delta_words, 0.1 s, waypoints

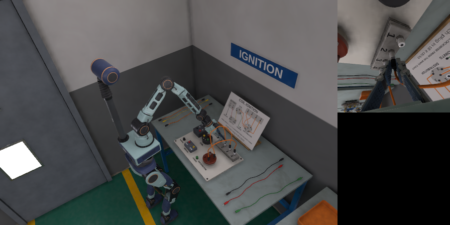R 234 1398 1254, 55 81 -20, 38 -2 93, 14. Base. Camera 1518, -9 65 76, 99 14 0

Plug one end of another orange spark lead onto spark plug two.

R down 12 tipleft 1 close 14 B500500500
